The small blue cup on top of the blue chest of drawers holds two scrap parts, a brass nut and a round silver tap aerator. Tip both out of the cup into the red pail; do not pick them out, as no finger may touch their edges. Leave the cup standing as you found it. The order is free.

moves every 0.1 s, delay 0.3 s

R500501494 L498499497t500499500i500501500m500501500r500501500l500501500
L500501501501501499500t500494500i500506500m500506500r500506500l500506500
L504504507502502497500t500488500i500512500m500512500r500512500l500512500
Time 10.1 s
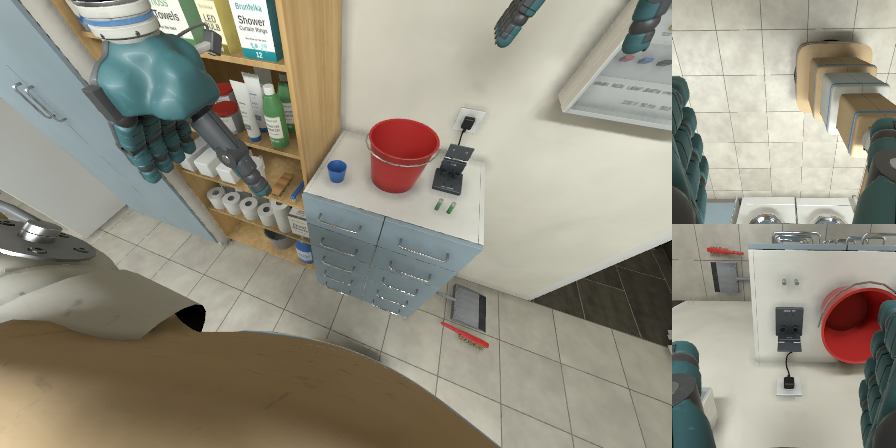C554 R598529369500600500407500538156t500404681i543593684m514593684r486593684l457593684e576489292 L449566327500600500593500463156t500597680i543407683m514407683r486407683l457407683e373504294

R499501493 L507508513503504494500t500488500i500512500m500512500r500512500l500512500
L510512519504505493500t500489500i500511500m500511500r500511500l500511500e497540520
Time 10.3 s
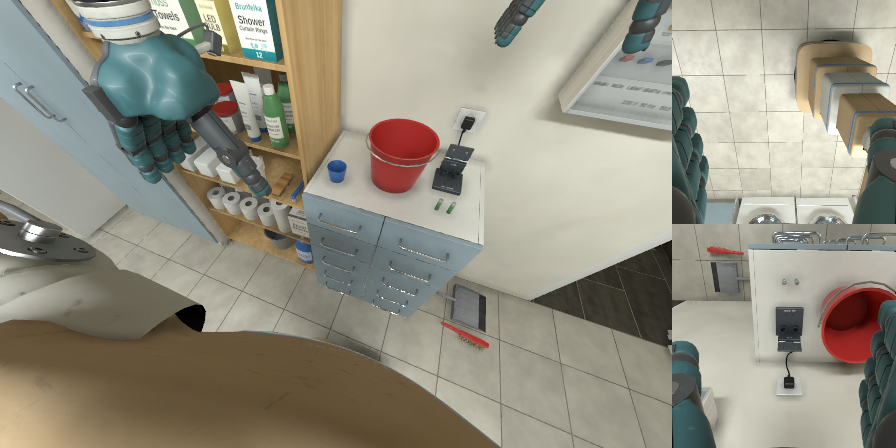C554 R598529369500600500407500538156t500404681i543593684m514593684r486593684l457593684e577490292 L449566327500600500593500462156t500596680i543407684m514407684r486407684l457407684e373504294

L513515524505506492500t500490499i500511500m500511500r500511500l500511500
L516517527506506491500t500490500i500511500m500511500r500511500l500511500
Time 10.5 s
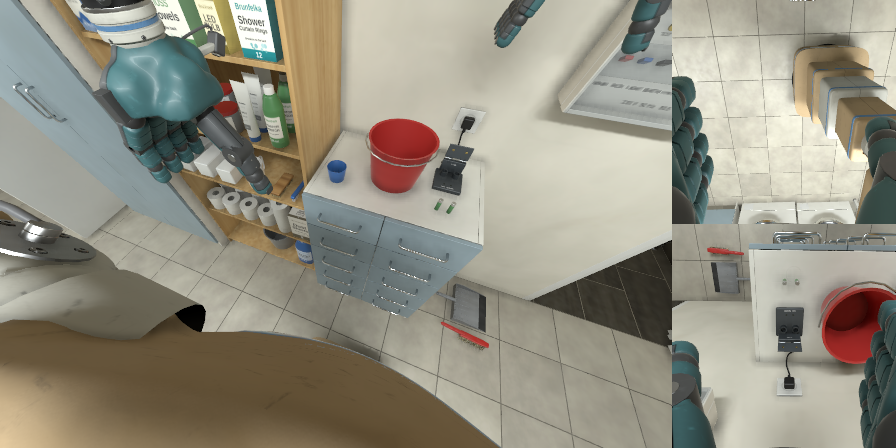C554 R598529369500600500407500538156t500404681i543593684m514593684r486593684l457593684e577491293 L451567330503600502592498460149t500590681i543415684m514415684r486415684l457415684e373506296

L520519529506505491500t500490500i500511500m500511500r500511500l500511500
L524520529507505492500t500490500i500509500m500509500r500509500l500509500
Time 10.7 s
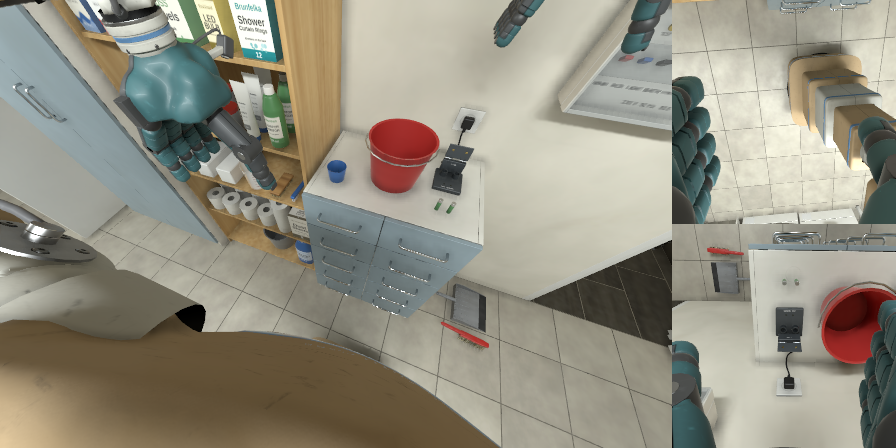C554 R598529369500600500407500538156t500404681i543593684m514593684r486593684l457593684e576490293 L453570335509599504590494456137t500584681i543421684m514421684r486421684l457421684e372513299

L527521530507505492500t500491500i500504500m500504500r500504500l500504500
L528521531507504493500t500497500i500503500m500503500r500503500l500503500
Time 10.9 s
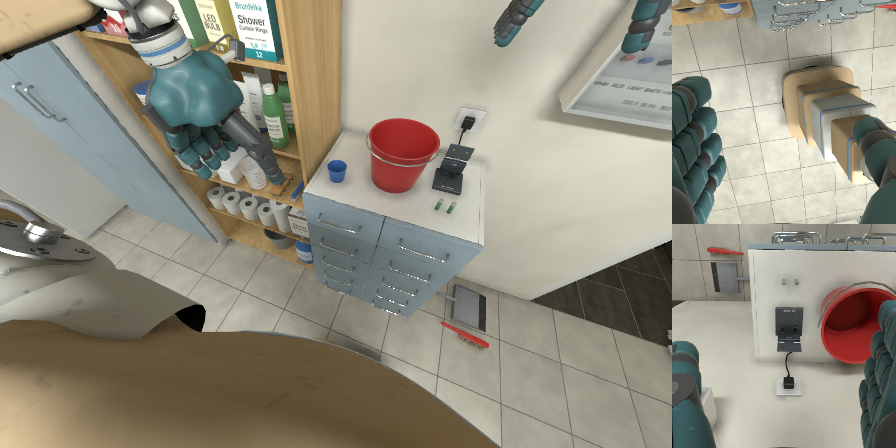C554 R598529369500600500407500538156t500404681i543593684m514593684r486593684l457593684e577490292 L459576344518598508587488451122t500577681i543429684m514429684r486429684l457429684e374534308

L528521531508503494500t500497500
L530522532508502494500t500500499i500501500m500501500r500501500l500501500
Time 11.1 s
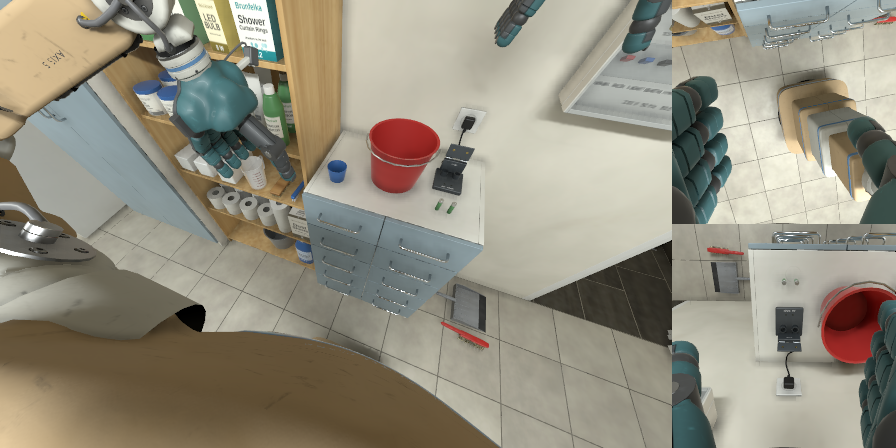C554 R598529369500600500407500538156t500404681i543593684m514593684r486593684l457593684e577490292 L465581350524596512584485447113t500572681i543433684m514433684r486433684l457433684e380551314

L531523533508501495500t500493500i500503500m500503500r500503500l500503500
L532523535509501496500t500498500i500501500m500501500r500501500l500501500
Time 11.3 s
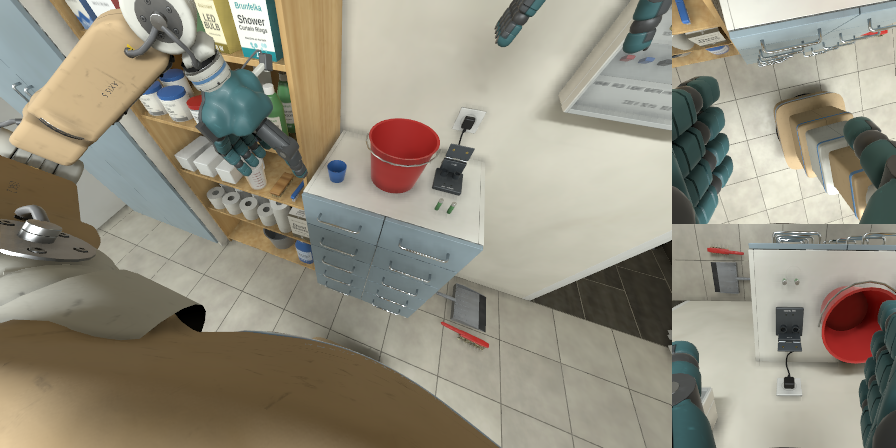C554 R598529369500600500407500538156t500404681i543593684m514593684r486593684l457593684e577490292 L469585356528595514582484445111t500571681i543434684m514434684r486434684l457434684e384559317

L533523535509500498500t500495500i500503500m500503500r500503500l500503500
L533524535508498499500t500500499i500500499m500500499r500500499l500500499
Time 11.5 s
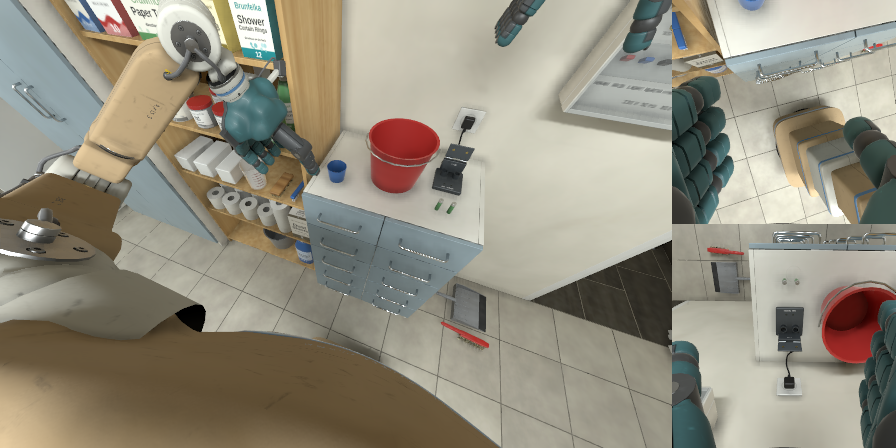C554 R598529369500600500407500538156t500404681i543593684m514593684r486593684l457593684e576490292 L476590363533593518580483443110t500570681i543434684m514434684r486434684l457434684e393573319

L532524536509497501500i500499500m500499500r500499500l500499500
L530524537509497502500t500501500i500499500m500499500r500499500l500499500
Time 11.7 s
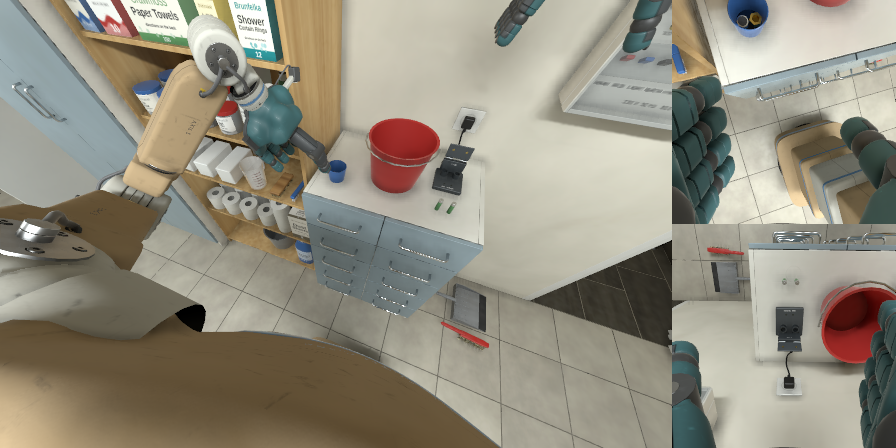C554 R598529369500600500407500538156t500404681i543593684m514593684r486593684l457593684e576490292 L483596371535591523579484441106t500568681i543435684m514435684r486435684l457435684e404585320

L526522534509496503500
L519518529508495504500
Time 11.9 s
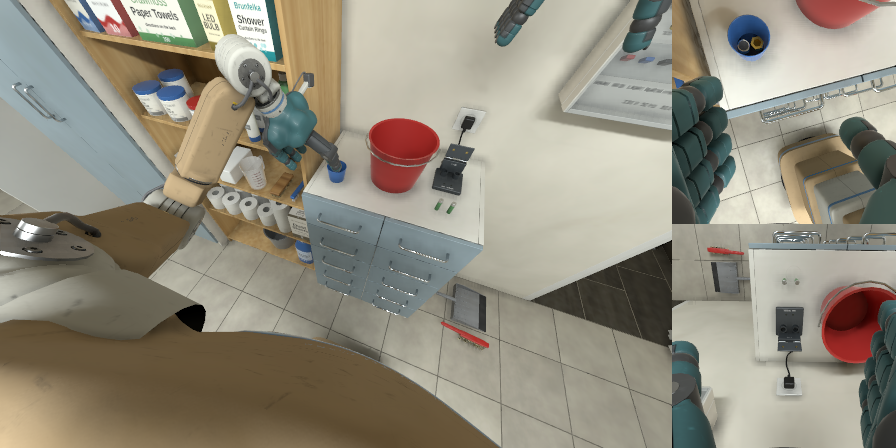C554 R598529369500600500407500538156t500404681i543593684m514593684r486593684l457593684e576490292 L489602379535589528580486442105t500567680i543436683m514436683r486436683l457436683e417594320

L512513522507496503500
L507507515505497503500
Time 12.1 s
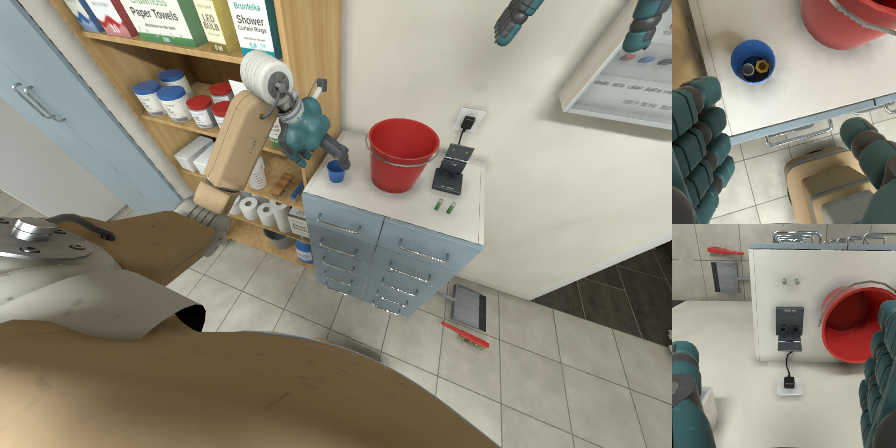C554 R598529369500600500407500538156t500404681i543593684m514593684r486593684l457593684e576490292 L495607388533588533581491442106t500567680i543435684m514435684r486435684l457435684e429600318

L504503508
L502499503502499501500
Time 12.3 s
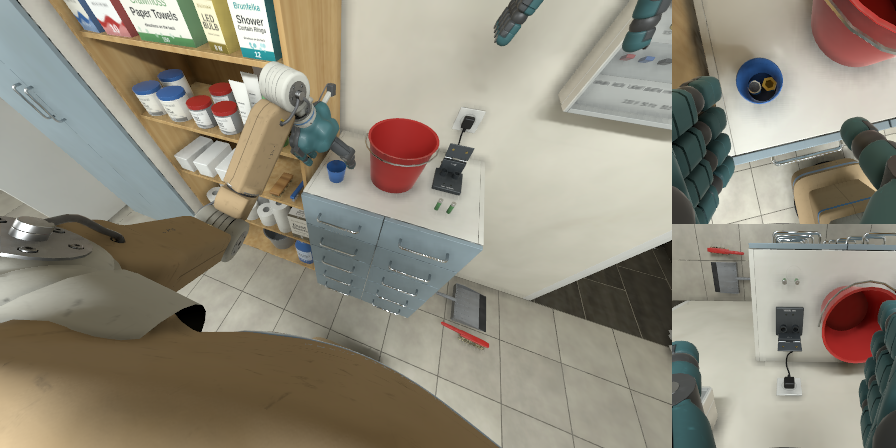C554 R597529369500600500407500538156t500404681i543593684m514593684r486593684l457593684e575489292 L499612393529588538583496445107t500568680i543435684m514435684r486435684l457435684e438603317

hold
hold
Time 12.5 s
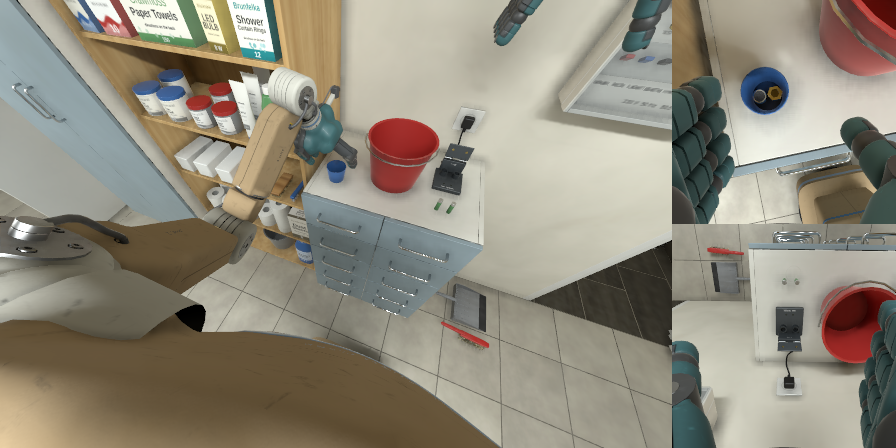C554 R597529369500600500407500538156t500404681i543593684m514593684r486593684l457593684e575489292 L500613397527587541584499446107t500568680i543435684m514435684r486435684l457435684e442605316

hold
hold
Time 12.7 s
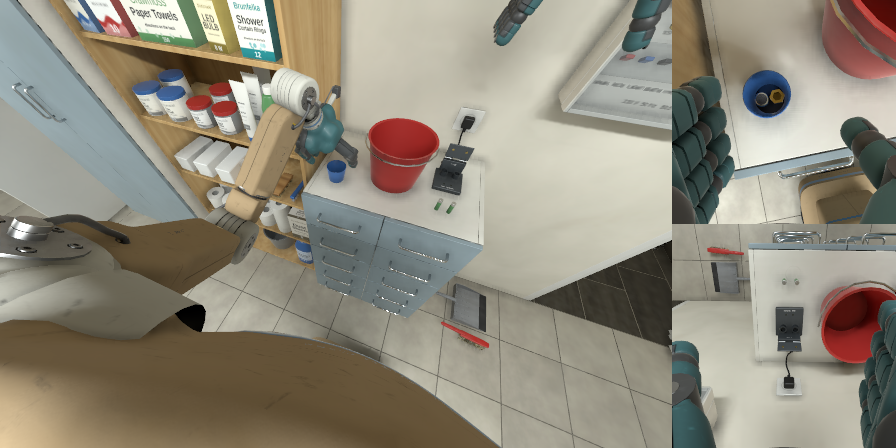C554 R597529369500600500407500538156t500404681i543593684m514593684r486593684l457593684e575489292 L500614397527587542584500446107t500568680i543435684m514435684r486435684l457435684e443605316

L501497498
hold
L501496498
hold
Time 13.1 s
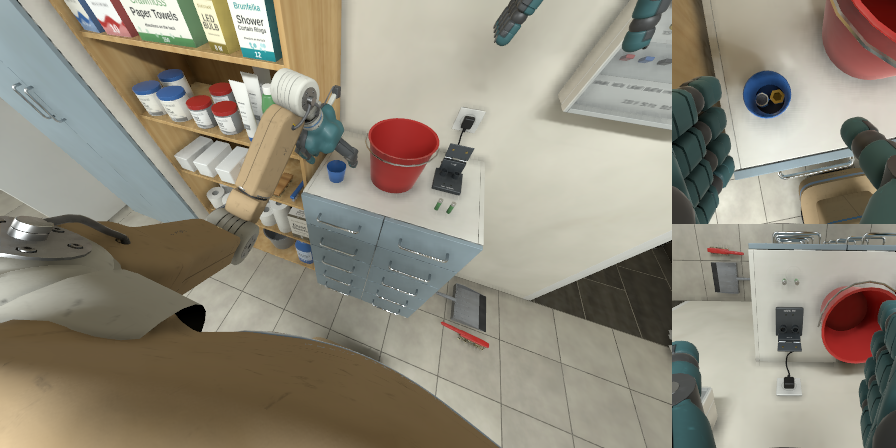C554 R597529369500600500407500538156t500404681i543593684m514593684r486593684l457593684e575489292 L500614397527587542584500446107t500568680i543435684m514435684r486435684l457435684e443605316

hold
hold
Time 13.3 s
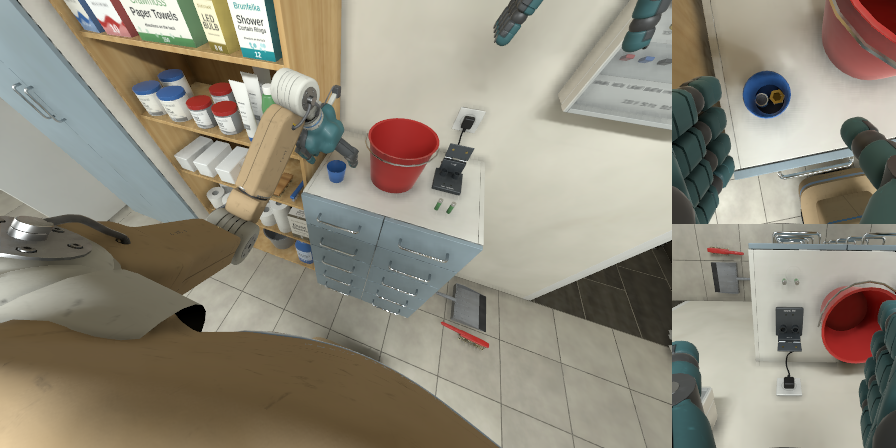C554 R597529369500600500407500538156t500404681i543593684m514593684r486593684l457593684e575489292 L500613397527587542584500446107t500568680i543435684m514435684r486435684l457435684e443605316

L498509505t500496500i500504500m500504500r500504500l500504500
L496520512t500490500i500510500m500510500r500510500l500510500
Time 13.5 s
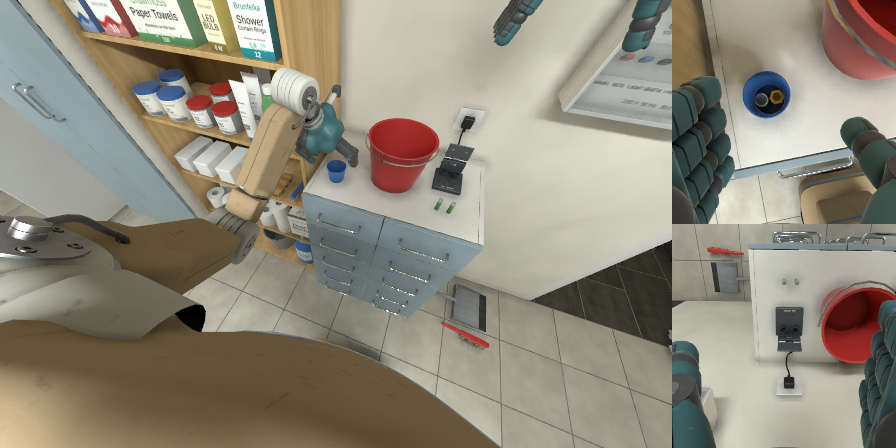C554 R597529369500600500407500538156t500404681i543593684m514593684r486593684l457593684e575489292 L500613397527587542584500446107t500568680i543435684m514435684r486435684l457435684e444605316

L496529517500499499500t500488500i500512500m500512500r500512500l500512500
L498531519t500488500i500512500m500512500r500512500l500512500
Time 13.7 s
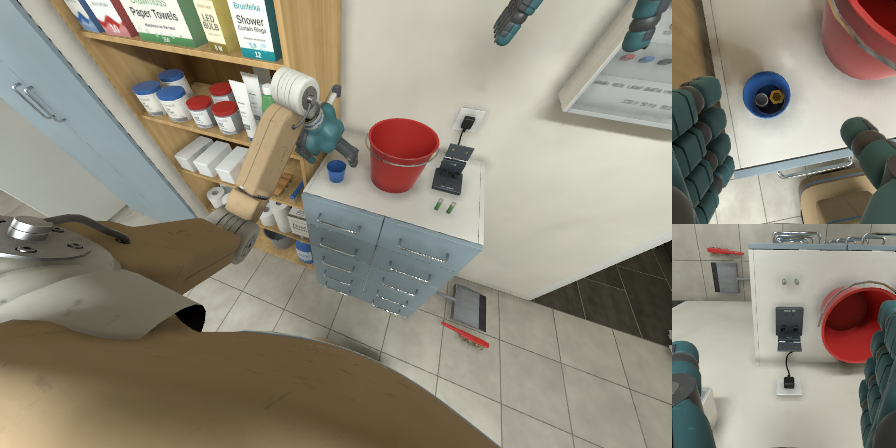C554 R597529369500600500407500538156t500404681i543593684m514593684r486593684l457593684e575489292 L500613397527587542584500446107t500568680i543435684m514435684r486435684l457435684e443605316

L502533518t500488500i500512500m500512500r500512500l500512500
L506532516t500488500i500512500m500512500r500512500l500512500
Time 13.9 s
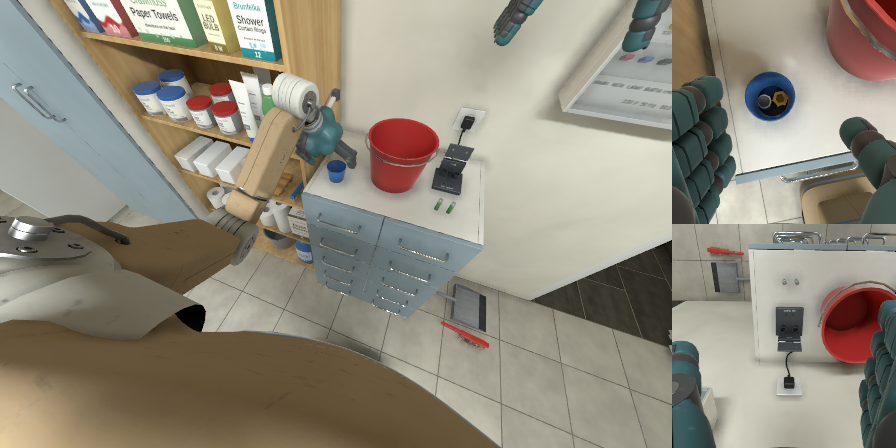C554 R597529369500600500407500538156t500404681i543593684m514593684r486593684l457593684e575489292 L499618400526587542584500446102t500566680i543438684m514438684r486438684l457438684e443605316

L507527513t500488500i500512500m500512500r500512500l500512500
L507519509t500488500i500505500m500505500r500505500l500505500
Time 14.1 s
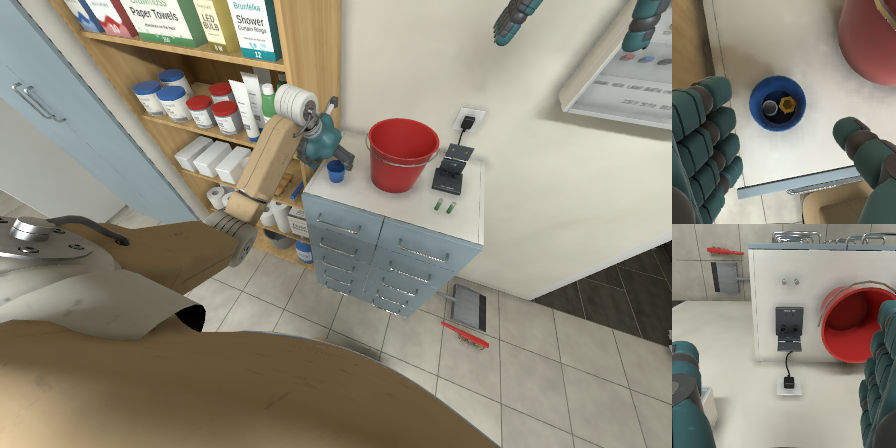C554 R597529369500600500407500538156t500404681i543593684m514593684r486593684l457593684e575489292 L499625404527587542585499447087t500559681i543446684m514446684r486446684l457446684e442606315

L505511505t500495500i500505500m500505500r500505500l500505500
L503508503t500498500i500501500m500501500r500501500l500501500
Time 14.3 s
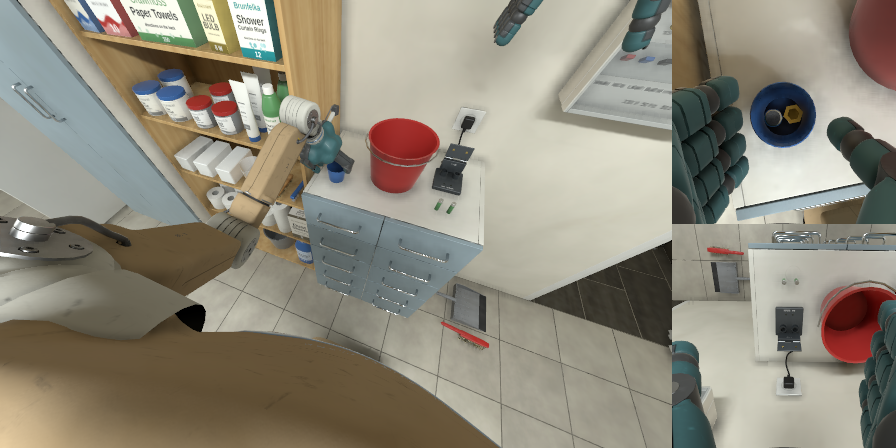C554 R597529369500600500407500538156t500404681i543593684m514593684r486593684l457593684e576489292 L500633408527587541585499447075t500553681i543453684m514453684r486453684l457453684e444606314

Lt500495498i500503499m500504499r500503499l500503499
Lt500491498i500504499m500504499r500504499l500504499
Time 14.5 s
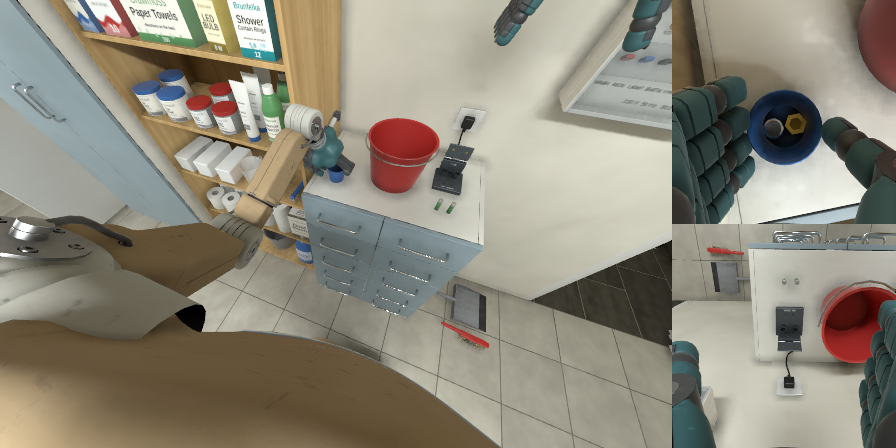C554 R597529369500600500407500538156t500404681i543593684m514593684r486593684l457593684e575489292 L502638411527587542585499447064t500548681i543458684m514458684r486458684l457458684e446606314

Lt500490498
Lt500489498i500506499m500506499r500506499l500506499
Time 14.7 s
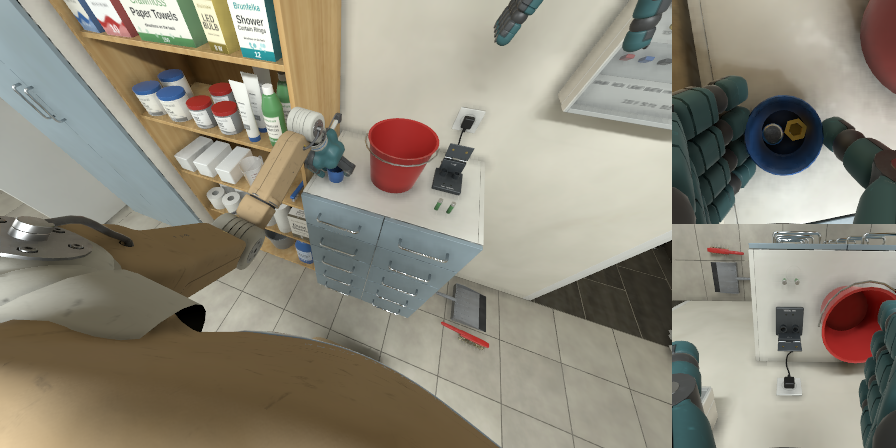C554 R597529369500600500407500538156t500404681i543593684m514593684r486593684l457593684e575489292 L502640412527587542585500447062t500547681i543459684m514459684r486459684l457459684e447607314

hold
Lm500507499r500507499
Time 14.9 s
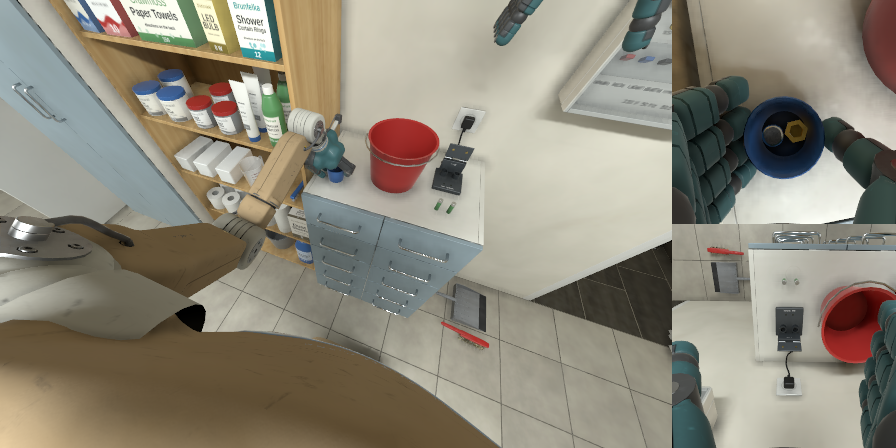C554 R597529369500600500407500538156t500404681i543593684m514593684r486593684l457593684e575489292 L502640412527587542585500447060t500545680i543460683m514460683r486460683l457460683e447607314

R499501491 L501496498
L501487496499497498500t500489498
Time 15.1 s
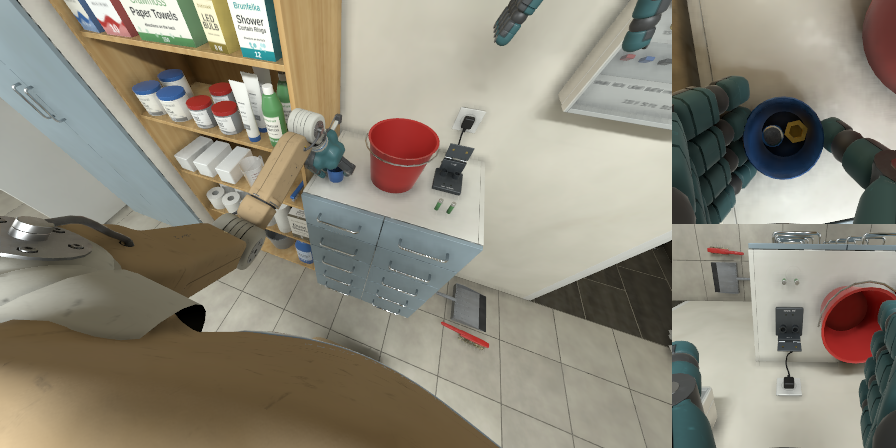C554 R597529369500600500407500538156t500404681i543593684m514593684r486593684l457593684e575489292 L502640412527587542585500447058t500544680i543460683m514460683r486460683l457460683e447607314

L502475493497494496500
L503462491495491494500
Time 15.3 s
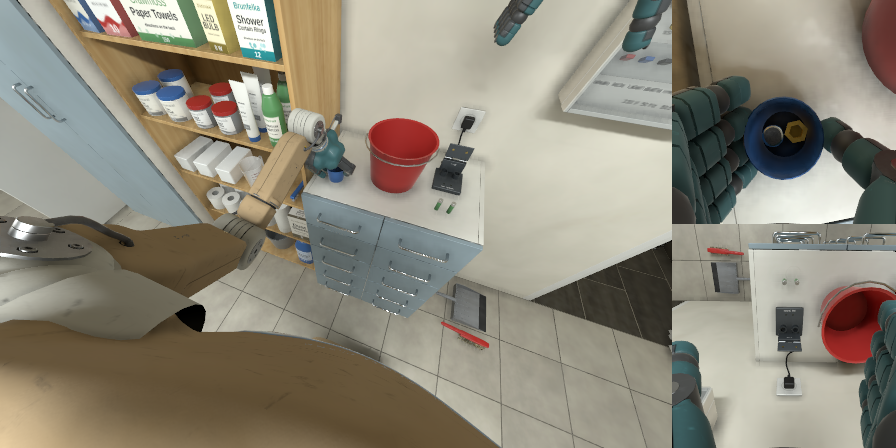C554 R597529369500600500407500538156t500404681i543593684m514593684r486593684l457593684e575489291 L502640412527587542585500447057t500544680i543461683m514461683r486461683l457461683e447607314

L504453489493488492500
L506446488491485490500
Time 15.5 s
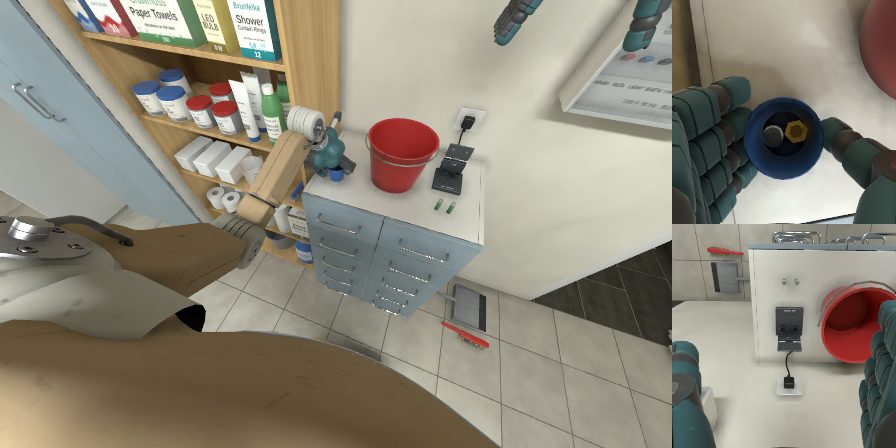C554 R597529368500600500407500538156t500404681i543593684m514593684r486593684l457593684e575489291 L502637411527587542586497450057t500544680i543461683m514461683r486461683l457461683e447606314

L507442489490483488500
L510442491489481487500
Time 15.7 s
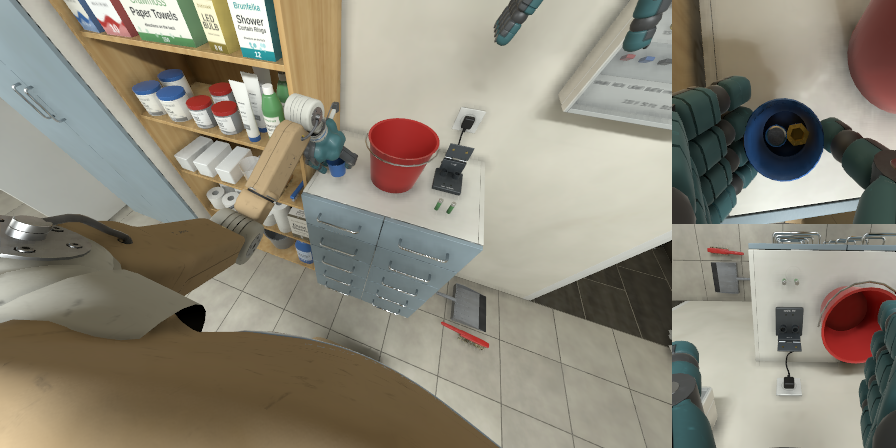C554 R597529368500600500407500538156t500404681i543593684m514593684r486593684l457593684e575489291 L503628409529587541590491457056t500543679i543461683m514461683r486461683l457461683e446605316

L513446493488479486500
L517453496488478485500
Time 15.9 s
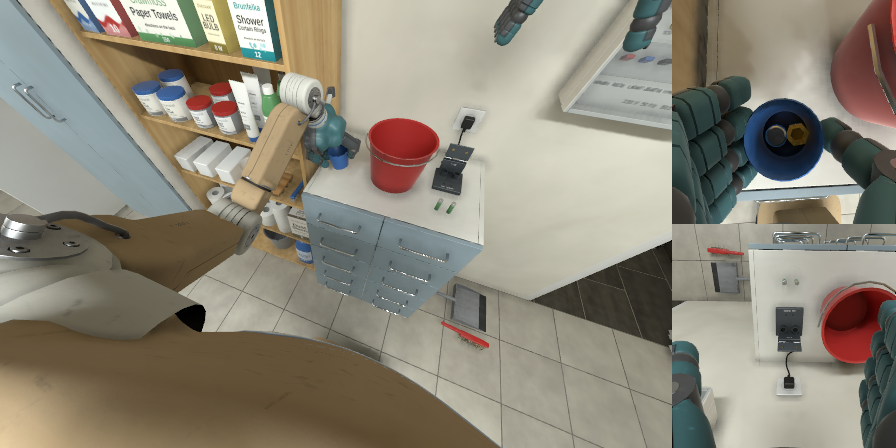C554 R597529368500600500407500538156t500404681i543593684m514593684r486593684l457593684e575489291 L504617407531587539593481469056t500543679i543461683m514461683r486461683l457461683e445601320

L521460499488477484500
L524468501488478484500
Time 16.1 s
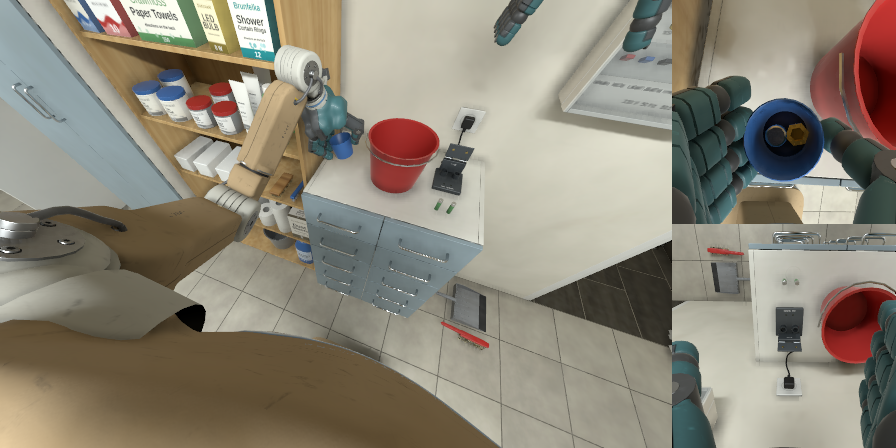C554 R597529368500600500407500538156t500404681i543593684m514593684r486593684l457593684e575489291 L507605406534587537594469485056t500543679i543461683m514461683r486461683l457461683e445596325

L525475502488479484500
R499502491 L527480503487479484500
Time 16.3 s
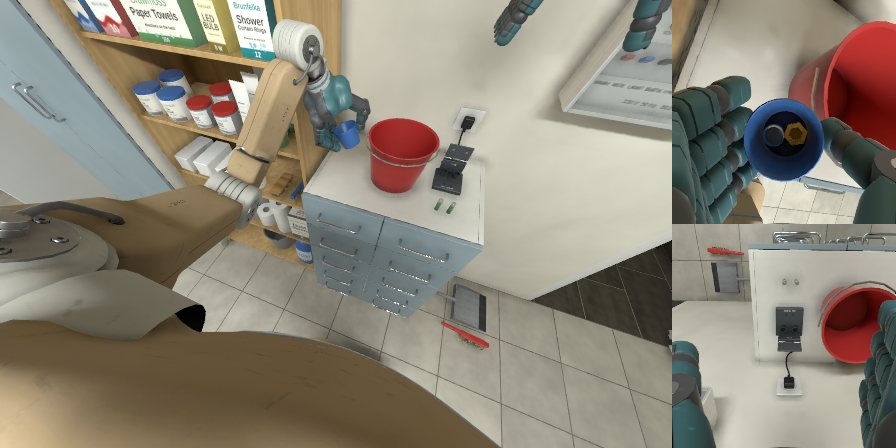C554 R597529368500600500407500538156t500404681i543593684m514593684r486593684l457593684e575489291 L510596405538586535591458505056t500543679i543461683m514461683r486461683l457461683e446591329

L528484503486479484500
L529487503486480484500
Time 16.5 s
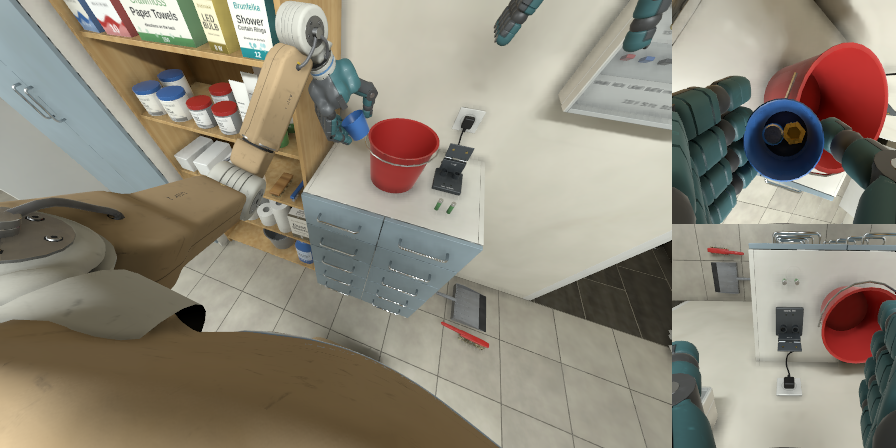C554 R597529368500600500407500538156t500404681i543593684m514593684r486593684l457593684e575489291 L516590406542584534583449524056t500543679i543461683m514461683r486461683l457461683e449587332

L529489503485481483500
L530491502484482483500
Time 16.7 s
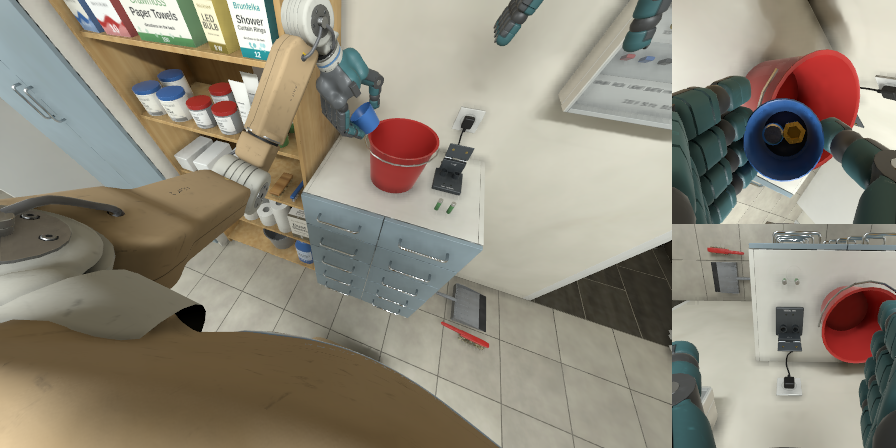C554 R597528369501600501407500537156t500404681i543593684m514593684r486593684l457593684e574488291 L522586407547582532571443542056t500543679i543461683m514461683r486461683l457461683e452584334

L527493502484483484500
L522493501486486486500
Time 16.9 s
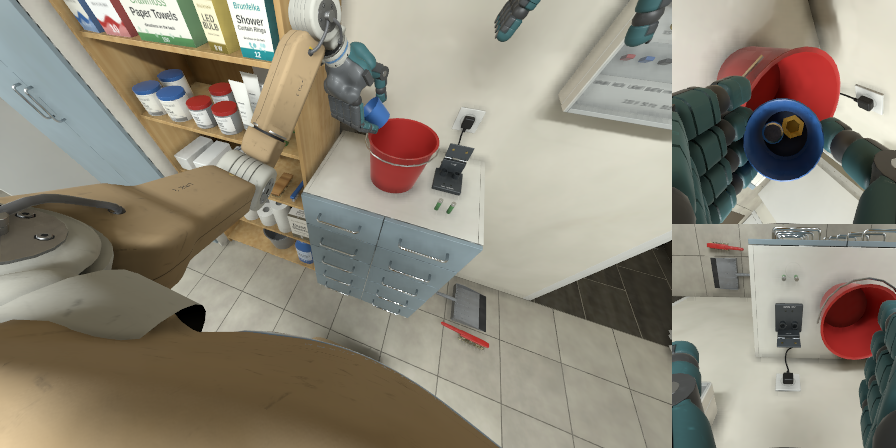C554 R597527369501600502407500537156t500404681i543593684m514593684r486593684l457593684e574487291 L528584408552580531556441558056t500543679i543461683m514461683r486461683l457461683e455582335

L515495500490490489500
L508496499495495494500
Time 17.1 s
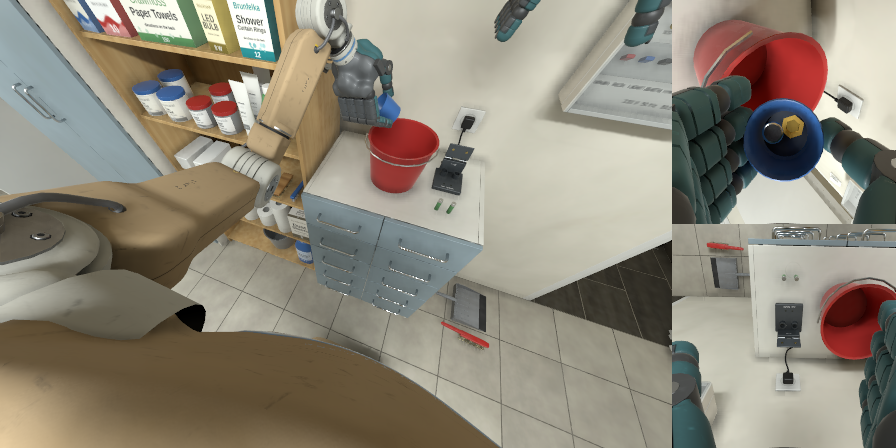C554 R597527369501600502407500537156t500404681i543593684m514593684r486593684l457593684e574487291 L535583409557577528540444572056t500543679i543461683m514461683r486461683l457461683e458581336

hold
hold
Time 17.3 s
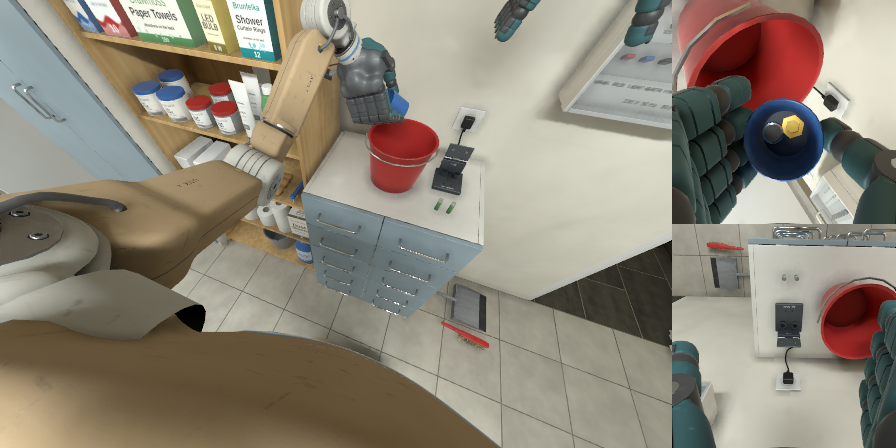C554 R597527369501600502407500537156t500404681i543593684m514593684r486593684l457593684e574487290 L540582410562573526525449582056t500543679i543461683m514461683r486461683l457461683e460580336

hold
hold
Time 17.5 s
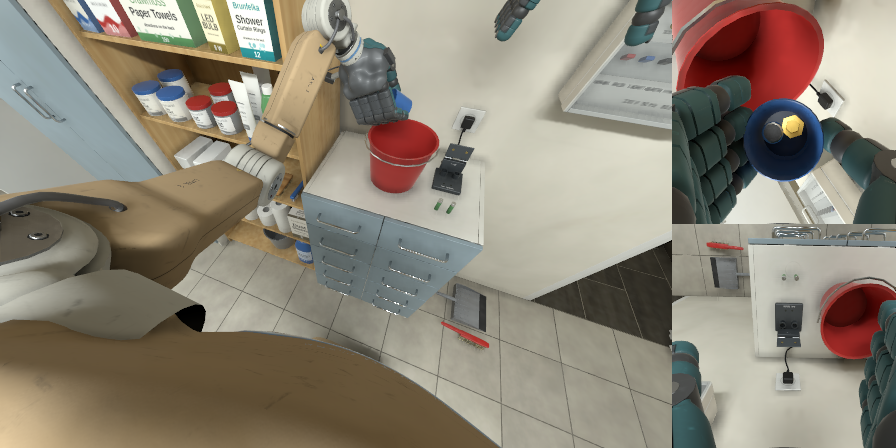C554 R597527369501600502407500537156t500404681i543593684m514593684r486593684l457593684e574487290 L540581410563573526523450583056t500543679i543461683m514461683r486461683l457461683e460579336

hold
L500499497
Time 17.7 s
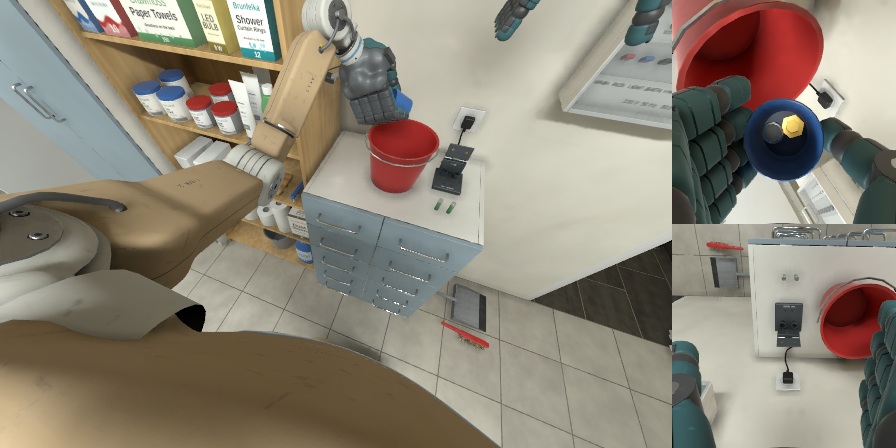C554 R597527369501600502407500537156t500404681i543593684m514593684r486593684l457593684e574487290 L540581410564573526523450583056t500543679i543461683m514461683r486461683l457461683e460580336

hold
hold
L500498498
